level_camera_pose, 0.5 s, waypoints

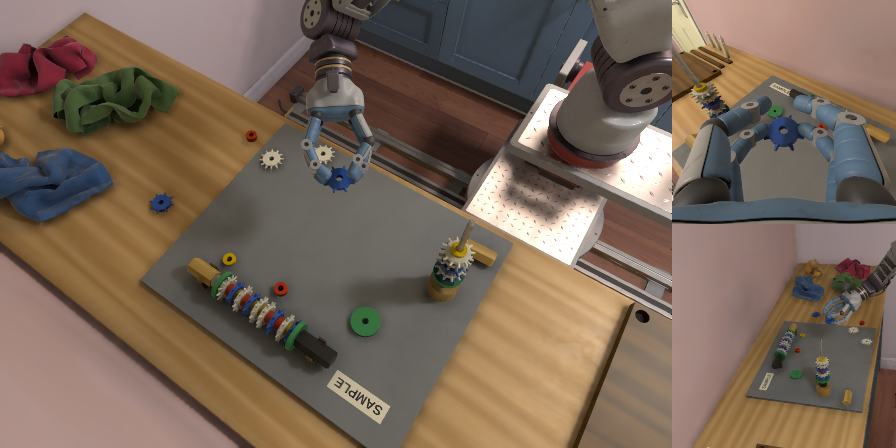R -18 617 425, 4 42 -91, -100 -1 -4, 24, tips 18 -21 146, 18 19 145, -18 25 147, -18 -26 146. Base. Camera 853, -3 88 47, 100 4 0
R495654356504542409400499496024t500500500i500500500m500500500r500500500 B500500500

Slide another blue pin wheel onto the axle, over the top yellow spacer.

R532635334542542419411500454024i500500501m500496499r500505499
